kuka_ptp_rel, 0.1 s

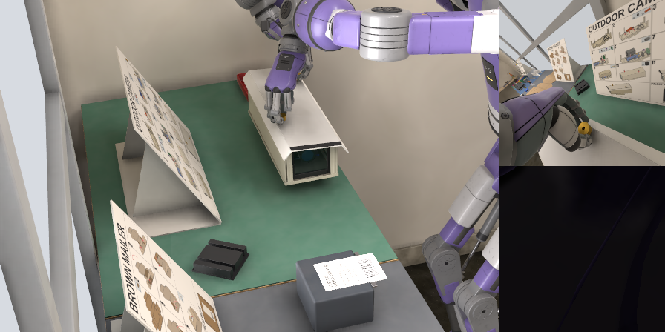R joints 92 52 -64 88 115 -103 -91, 434 -224 126, 0 0 -100, -65 76 0, 21, tips 15 26 124, 24 62 126, 7 64 125, -10 40 66. L joints 118 0 -101 79 71 -105 130, 526 -35 126, 0 0 -100, -59 -81 0, 21, tips 15 -26 125, 24 -61 126, 7 -63 125, -10 -40 66. Torso joints 465. Base. Camera 900 1457 959, -17 -83 -53, -97 23 -6

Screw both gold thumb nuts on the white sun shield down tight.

R: PTP_REL {A1 -1.77, A2 3.57, A3 1.23, A4 3.91, A5 -0.82, A6 6.93, A7 9.28}
R: GRIP(4.9)
R: SET_thumb({thumb_x 0.5, thumb_y 4.4, thumb_z -0.5})
R: SET_index({index_x -0.7, index_y 1.1, index_z -0.7})
R: SET_middle({middle_x 0.0, middle_y -2.7, middle_z -0.3})
R: SET_ring({ring_x 0.0, ring_y 0.0, ring_z -1.0})
L: PTP_REL {A1 0.55, A2 3.67, A3 -0.35, A4 5.74, A5 -3.41, A6 5.28, A7 -7.52}
L: GRIP(4.3)
L: SET_thumb({thumb_x 0.5, thumb_y -3.9, thumb_z -1.1})
L: SET_index({index_x 0.0, index_y 2.0, index_z -0.5})
L: SET_middle({middle_x -0.5, middle_y 1.9, middle_z -0.9})
L: SET_ring({ring_x 0.3, ring_y -0.1, ring_z -2.0})
